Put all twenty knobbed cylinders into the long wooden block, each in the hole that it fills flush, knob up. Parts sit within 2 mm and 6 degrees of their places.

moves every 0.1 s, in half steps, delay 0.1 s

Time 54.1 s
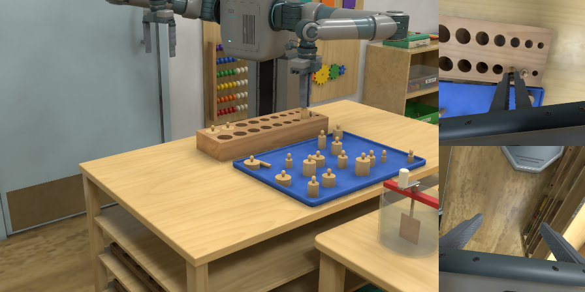C522 R441614789500600500576500435128e391558856 L576647713500600500566500575010e657581741

L499516503
L499534503
L499548503
L501548502
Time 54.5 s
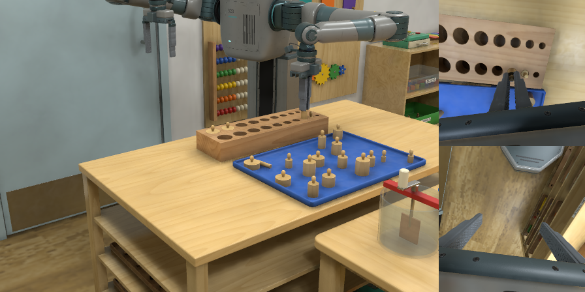C522 R441614789500600500576500435128e391558856 L576651713500600501566499575010e656581741

L501534502
L501520502
L499506503
L499500503500500500510
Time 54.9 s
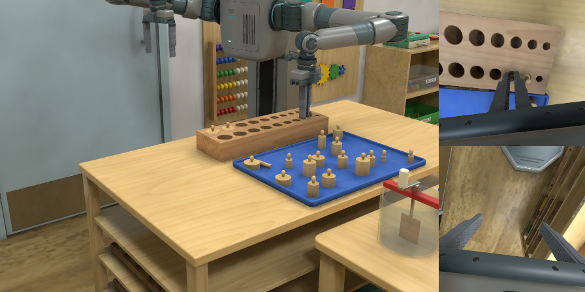C522 R441614789500600500576500435128e391558856 L576657713500600500566500575010e656582741

L499498503500500500508
hold
hold
L501494504
L501468504
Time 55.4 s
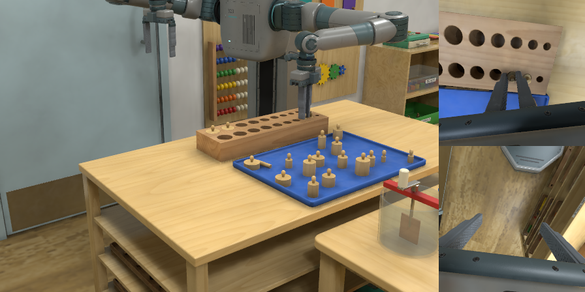C522 R441614789500600500576500435128e391558856 L576657713500600500566500575018e656582741

L501438502
L500404496
L504392483500500500516
L515418449
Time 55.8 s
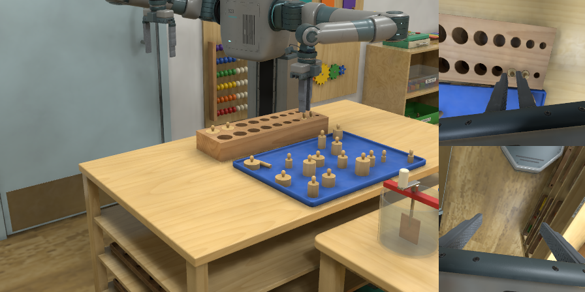C522 R441614789500600500576500435128e391558856 L576646713500600500566500575018e657580741

L524462418
L531512396
L533544391
L532564394
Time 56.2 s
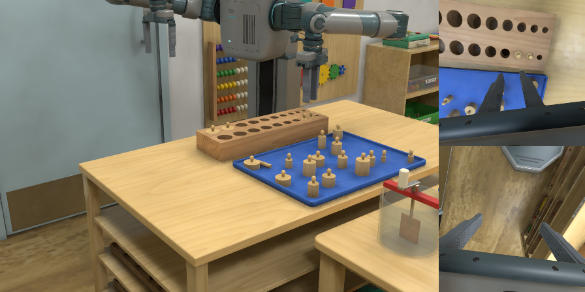C522 R441614789500600500576500435128e391558856 L580641699499600501566500575034e654580739

L531572401
L526566417
L521552436
L512532463
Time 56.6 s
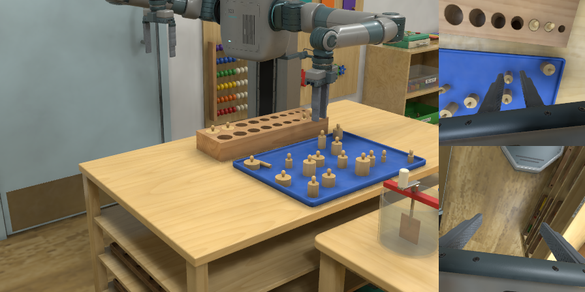C522 R441614789500600500576500435128e391558856 L585651683500600502566499575034e651582736

L505514485
hold
hold
hold
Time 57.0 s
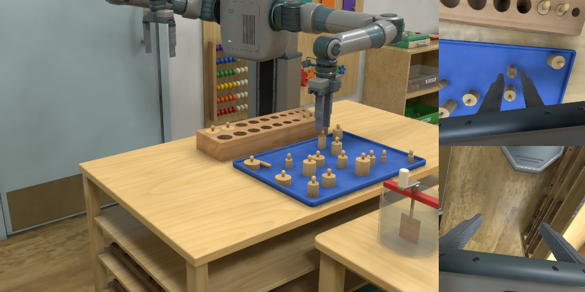C522 R441614789500600500576500435128e391558856 L586656678500600501566499575034e650583735

L501518502498500501490
L501536502
L501538502
L501524502
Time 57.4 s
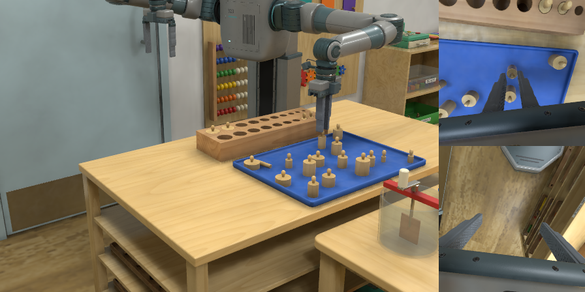C522 R441614789500600500576500435128e391558856 L587658678500600500566500575024e650583735

hold
hold
hold
L500498504500500500476
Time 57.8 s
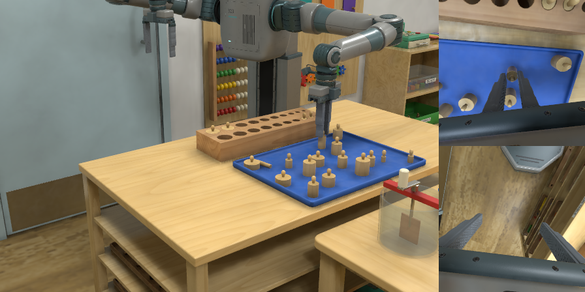C522 R441614789500600500576500435128e391558856 L587662678500600500566500575024e650583735

hold
hold
hold
L501480502
L501452502
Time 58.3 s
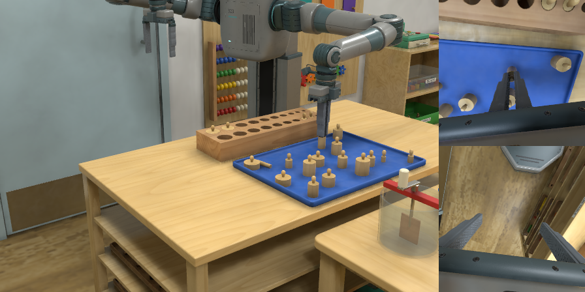C522 R441614789500600500576500435128e391558856 L587662678500600500566500575010e650583735

L493422511
L482404531
L464408558
L449424586
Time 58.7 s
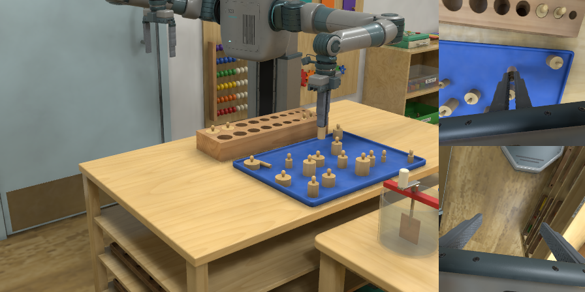C522 R442614789500600500576500435128e391558856 L585649681499600500566501575010e651581736

L439446604
L435460615502500499500
L438472607
Re501502497 L449484590e484492485
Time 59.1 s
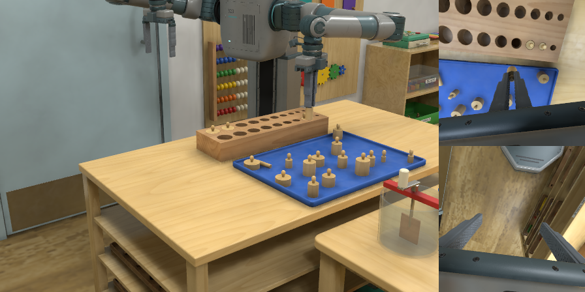C522 R441614789500600500576500435128e391558856 L574640698500600499566501575010e651581735

L464498563
L479510536
L491514516
L498510505
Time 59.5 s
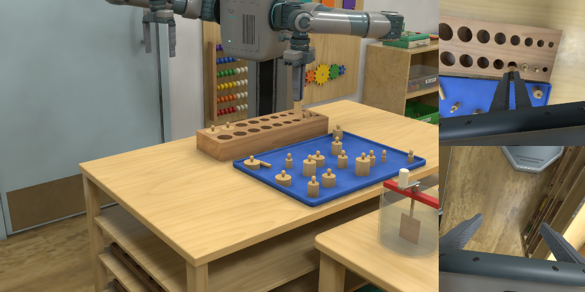C522 R441614789500600500576500435128e391558856 L569640708500600500566500575010e649580734

hold
hold
hold
L499516503
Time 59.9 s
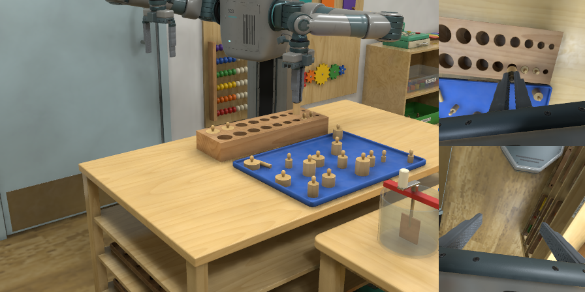C522 R442614789500600500576500435128e391558856 L568641708500600500566500575010e649580734

L501534502
L501542502
L501532502
L500518504
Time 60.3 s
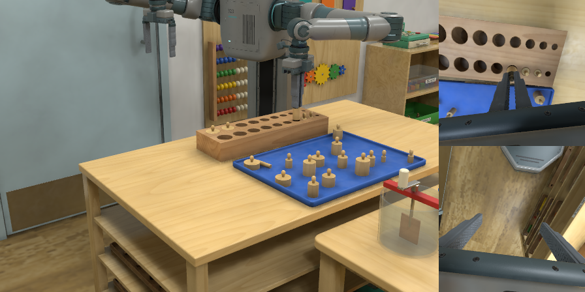C522 R441614789500600500576500435128e391558856 L568646708500600501566500575010e649581734

hold
hold
hold
L501498502
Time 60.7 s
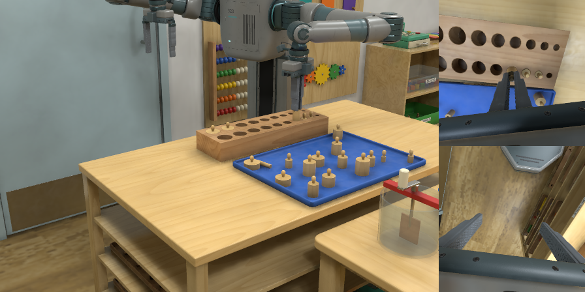C522 R441614789500600500576500435128e391558856 L568648708500600500566500575010e649581734

L501500502
L501514502
L499530503
L499542503
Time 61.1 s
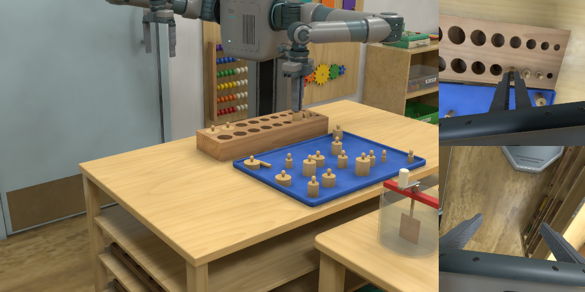C522 R441614789500600500576500435128e391558856 L569650708500600500566500575010e650581735

L499542503
L501530502
L501518502
hold
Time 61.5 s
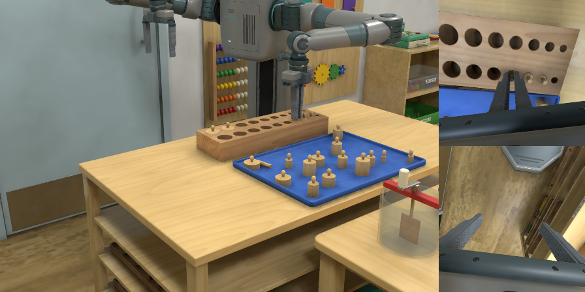C522 R441614789500600500576500435128e391558856 L568657708500600500566500575010e649583734

L499502503500500500510
L499500503500500500508
hold
hold
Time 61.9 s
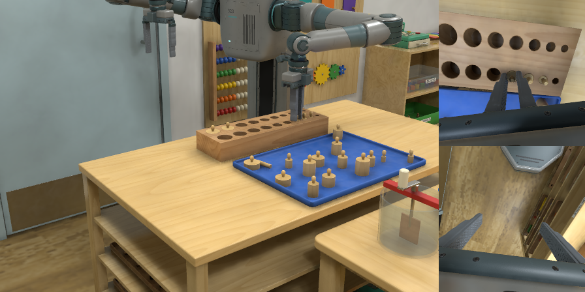C522 R441614789500600500576500435128e391558856 L568657708500600500566500575018e649583734

L501492504
L501470504
L503442501
L508416488
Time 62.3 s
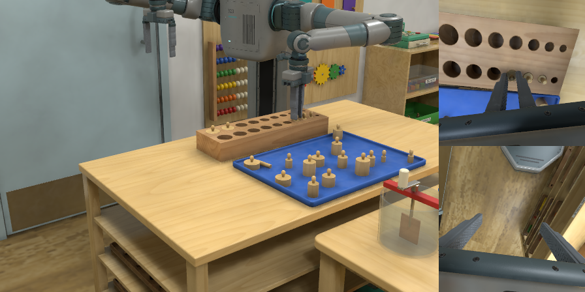C522 R442614789500600500576500435128e391558856 L569655708500600500566500575018e649582734

L517408472500500500515
L536436443
L552474418
L564510403
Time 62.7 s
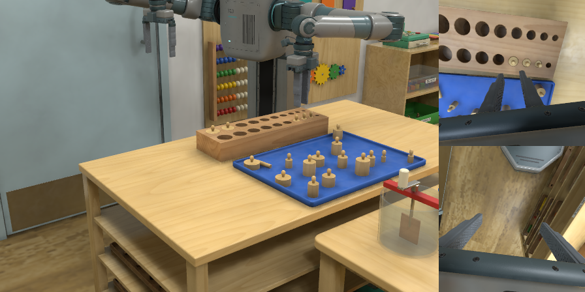C522 R441614789500600500576500435128e391558856 L574642700499600501566500575033e651580736

L564526399
L565536400
L565540400
L563546401
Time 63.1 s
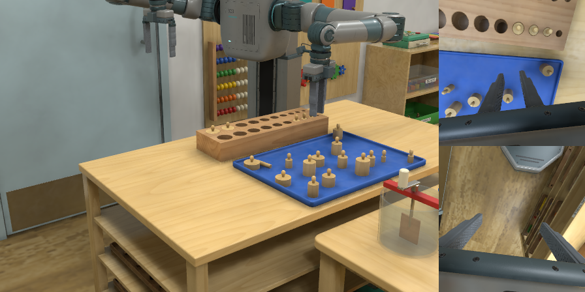C522 R441614789500600500576500435128e391558856 L585648682499600502566499575033e651581736

L562546404
L553542420
L541532439
L523520465
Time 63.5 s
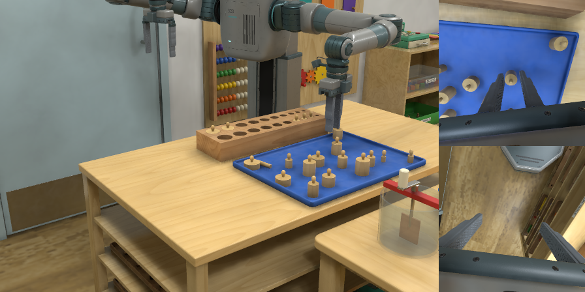C522 R441614789500600500576500435128e391558856 L594655668499600502566499575033e648583734

hold
hold
L501498502497500499500
hold
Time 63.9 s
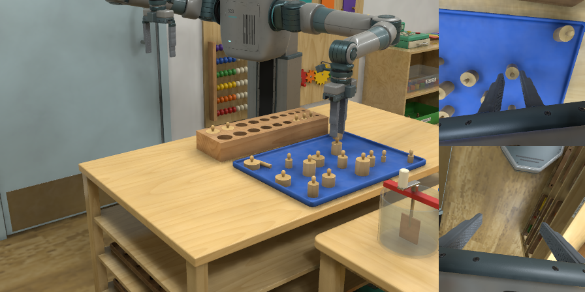C522 R441614789500600500576500435128e391558856 L596657665500600501566500575033e647583733

L501500502499500498490
L503518501
L503536501500500500500
L503536501
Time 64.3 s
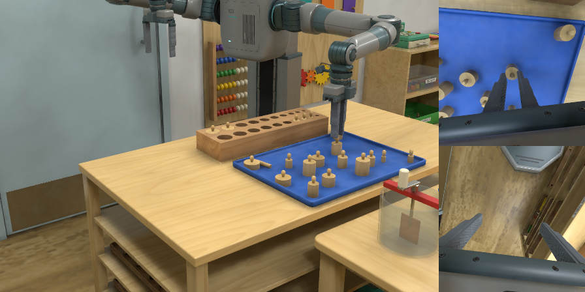C522 R441614789500600500576500435128e391558856 L596658665500600500566499575023e647583732

L501522502
hold
hold
hold
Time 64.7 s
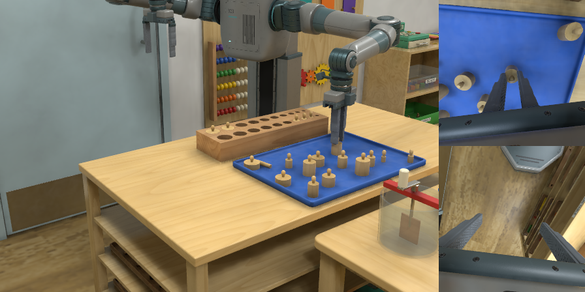C522 R442614789500600500576500435128e391558856 L596663665500600500566500575023e647584732

L501498502500500500476
hold
hold
hold
L499492503
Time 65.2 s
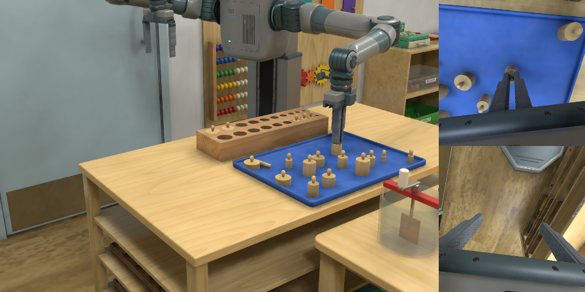C522 R441614789500600500576500435128e391558856 L596663665500600501566500575010e647584732

L499466503
L496436506
Re501500497 L479416519e503480501
L459414537
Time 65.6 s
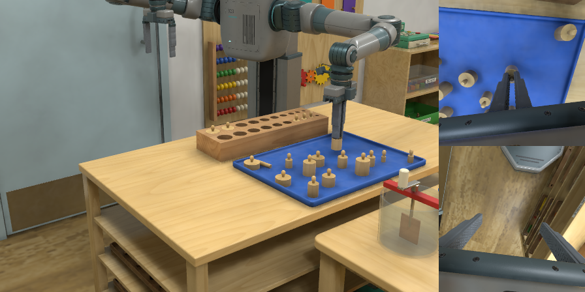C522 R442614789500600500576500435128e391558856 L596657665500600500566500575010e647584733

L431428560
L411448576
L400466587
L396472591
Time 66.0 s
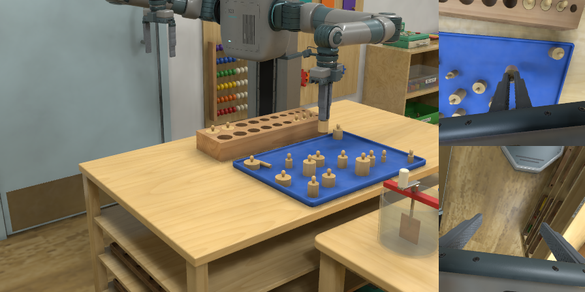C522 R441614789500600500576500435128e391558857 L584645675500600500566500575010e647581733

L396478591
L394480594
L394482594
Re501500497 L394484594e443494462
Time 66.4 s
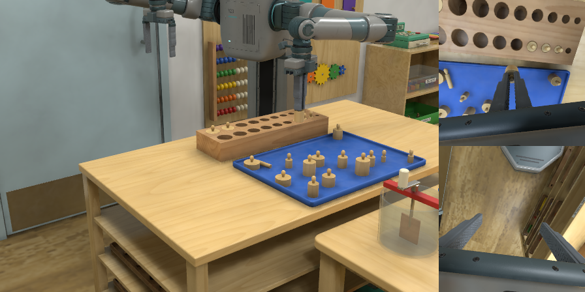C522 R441614789500600500576500435128e391558856 L563641692500600500566500575010e640581727

L394486592e433490459
L397488588
L412492578
L434498562
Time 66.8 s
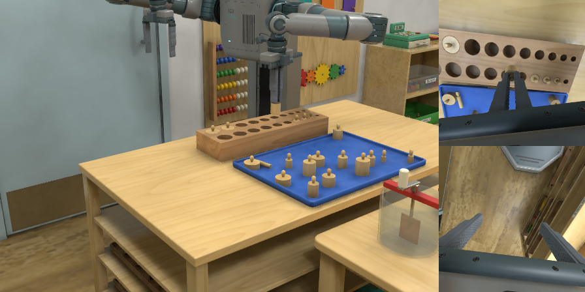C522 R441614789500600500576500435128e391557856 L547639705501600500566500575010e632579722

L460508536
L481514518
L496514506
hold
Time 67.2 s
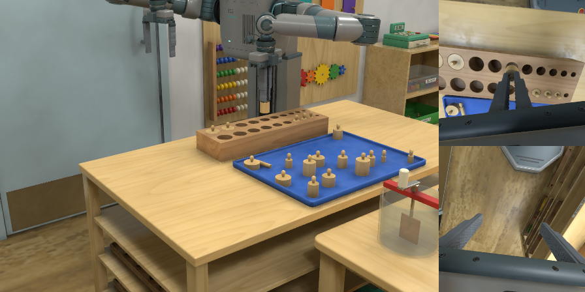C522 R441614789500600500576500435128e391557856 L541641711500600501566499575010e625580719

hold
hold
L499516503
L499534503
L500540504
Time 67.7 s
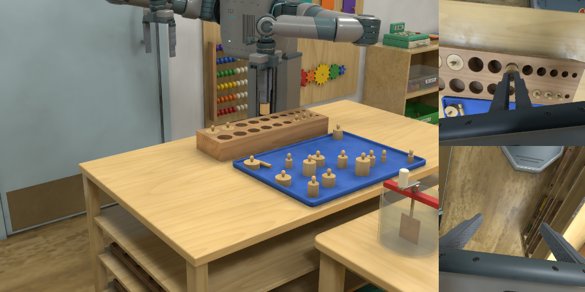C522 R441614789500600500576500435128e391557856 L541642711500600501566500575010e625581719

L501532504
L501518502498500501500
hold
hold
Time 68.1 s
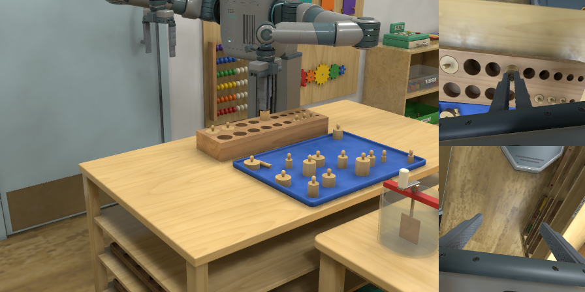C522 R441614789500600500576500435128e391557856 L541649711500600501566500575010e625583719

hold
L499512503
L499526503
L499538503
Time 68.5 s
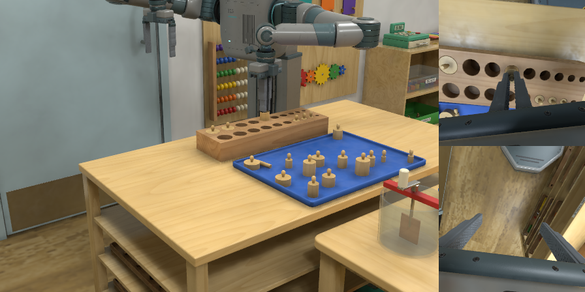C522 R441614789500600500576500435128e391557856 L541651711500600500566500575010e625584719

L499538503
L499528503
L499514503
L499504503
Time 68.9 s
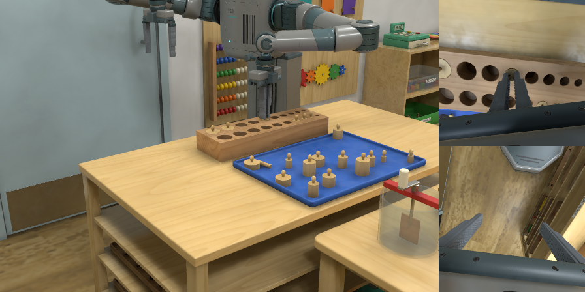C522 R441614789500600500576500435128e391557856 L541657711500600500566500575010e625585719

L499500503500500500510
L501500502500500500508
hold
hold
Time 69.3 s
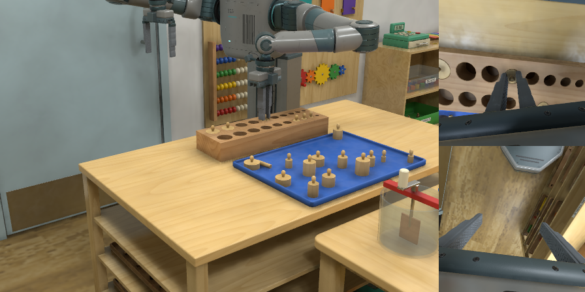C522 R441614789500600500576500435128e391557856 L540657711500600500566500575018e625586719

L501492504
L500468504
L503440503
L521416498
L545408496500500500515
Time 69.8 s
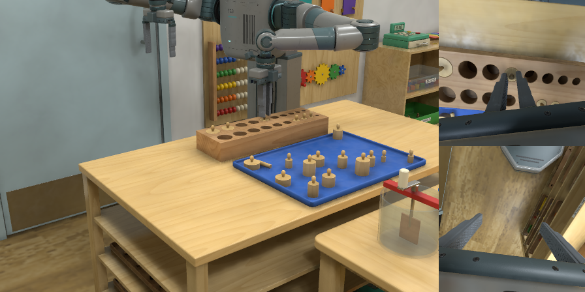C522 R441614789500600500576500435128e391557856 L541651711500600500566500575018e626583719

L578432492
L604464486
L620496484
L624514483
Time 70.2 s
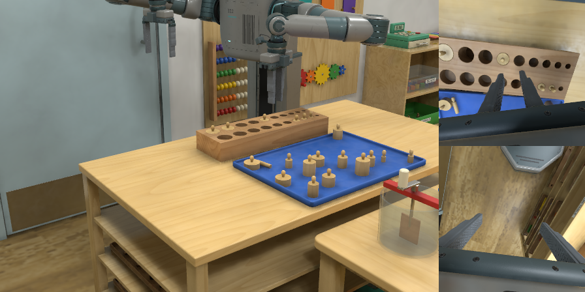C522 R441614789500600500576500435128e391557856 L555641709500600500566500575033e641581728

L622526484
L620534484
L620538484
L620542484
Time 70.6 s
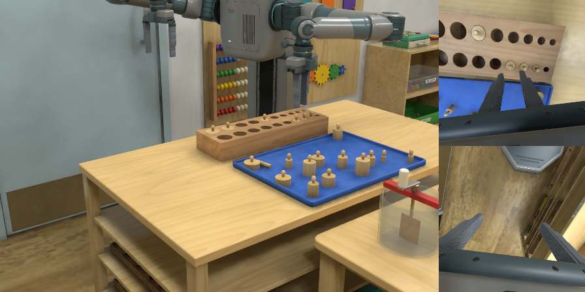C522 R441614789500600500576500435128e391557857 L576646706500600501566500575033e656580741

L620544484e564498572
L617544486e555500567
L598538488e543502552
L574528491
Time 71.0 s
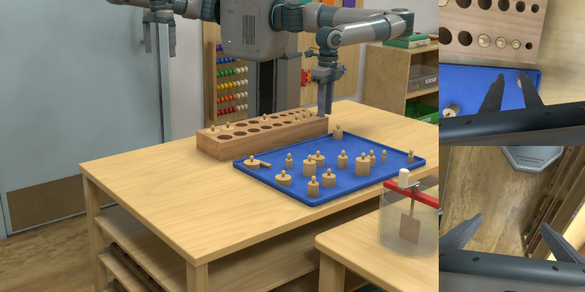C522 R441614789500600500576500435128e391558857 L595653703500600501566500575033e665580751

L543516494
hold
hold
hold
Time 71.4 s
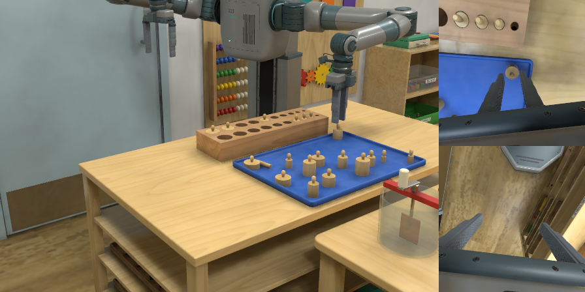C522 R442614789500600500576500435128e391558857 L605657702500600501566500575033e669580756

hold
L500520504500500500490
L500538504
L501538502
L501522502
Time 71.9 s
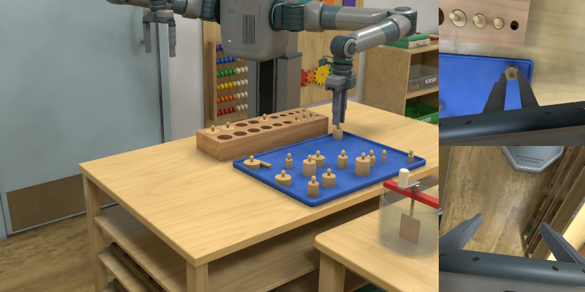C522 R441614789500600500576500435128e391557856 L605662702500600501566499575023e668580756

L501508502
hold
L499498503
hold
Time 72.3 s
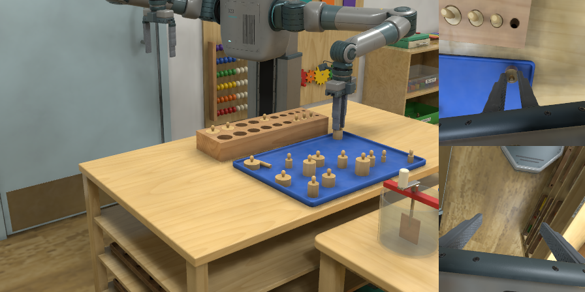C522 R442614789500600500576500435128e391557856 L605664702500600501566500575023e668580756

L499498503498500501476
hold
hold
hold
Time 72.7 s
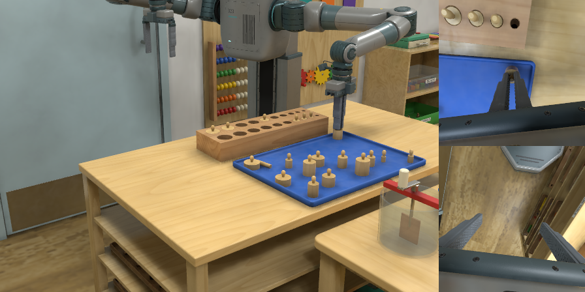C522 R441614789500600500576500435128e391557856 L605664702500600500566500575010e669580756

L501482502
L501456502
L490428502
L470412501
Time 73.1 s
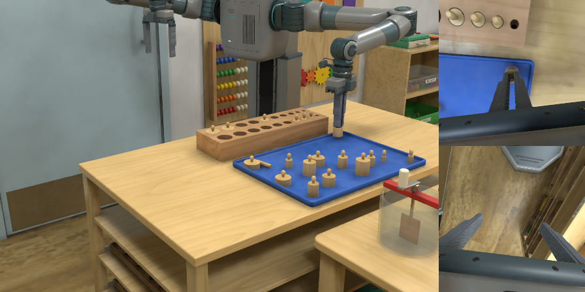C522 R442614789500600500576500435128e391557856 L604658702499600500566501575010e669579757

L441416497
L412434493
L389454491
L379466491
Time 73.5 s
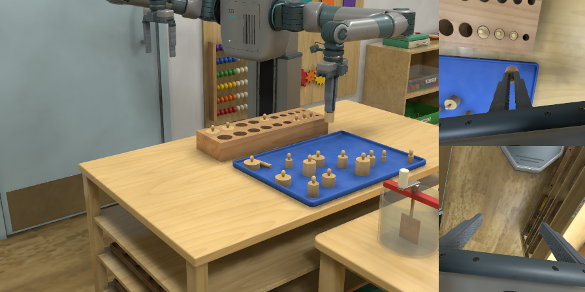C522 R441614789500600500576500435128e391557857 L594647701500600500566500575010e665579751

L377472491
L377476491500500500500
L375478492
Re501500497 L375482492e397498421
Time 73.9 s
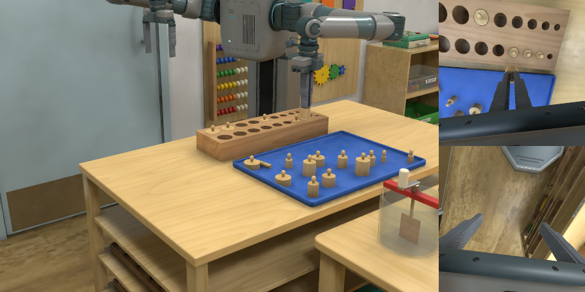C522 R441614789500600500576500435128e391557856 L570642698500600500566500575010e647581732

L384486493
L405492493
L437500498
L468510499
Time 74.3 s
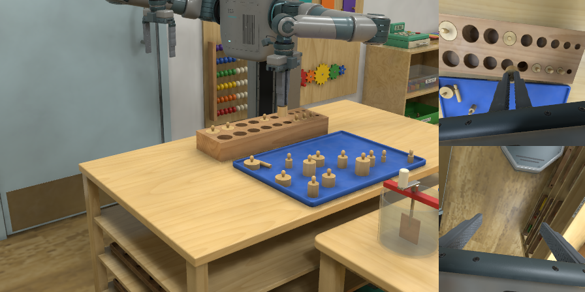C522 R441614789500600500576500435128e391557856 L553640697501600500566499575010e635580724

L490514502
hold
hold
L499498503
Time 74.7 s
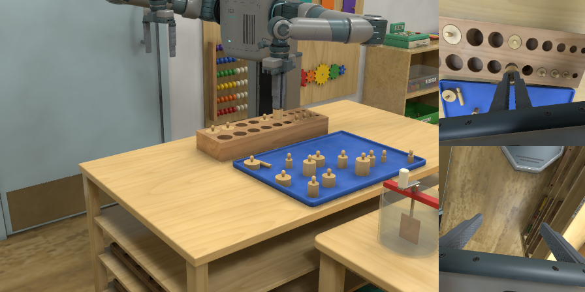C522 R442614789500600500576500435128e391557856 L551643696500600500566500575010e632581722

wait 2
L499516503
L499534503
L500542504
L500534504
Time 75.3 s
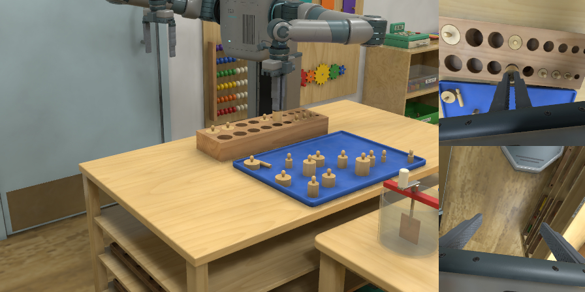C522 R441614789500600500576500435128e391557857 L550645696500600500566500575010e632582722

L501518504
hold
L501500502
hold
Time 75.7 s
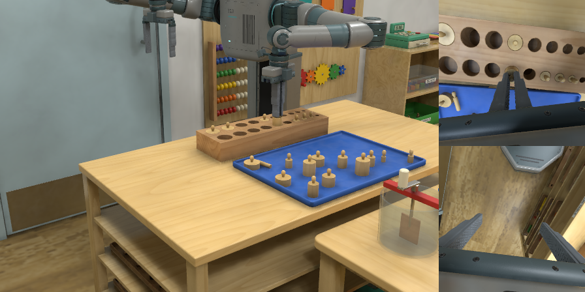C522 R441614789500600500576500435128e391557856 L551650697500600500566500575010e632583722

hold
L499522503
L499544503
L500544504
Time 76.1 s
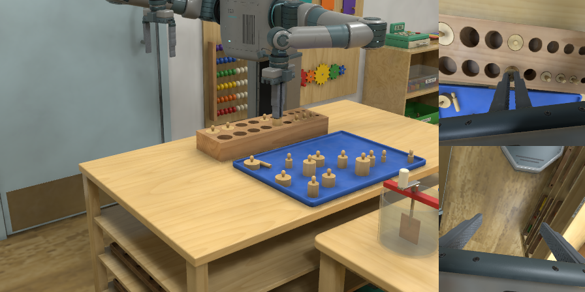C522 R441614789500600500576500435128e391557857 L551654697500600500566500575010e632584722

L501526502
hold
L499500503500500500510
L499498503500500500508
